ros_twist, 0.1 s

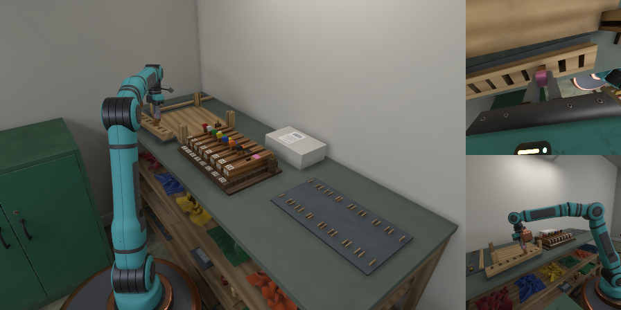R 424 637 964, -11 -12 -99, 12 -99 11, 16. Base. Camera -11 -847 1610, 45 73 -51, 85 -53 -1

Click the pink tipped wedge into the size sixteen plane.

twist: {linear: {x: 0.005, y: -0.040, z: -0.003}, angular: {x: 0.70, y: 0.07, z: -0.01}}
gripper: {position: 0.000}
cmd_vel: {linear: {x: 0.000, y: 0.000}, angular: {z: 0.00}}
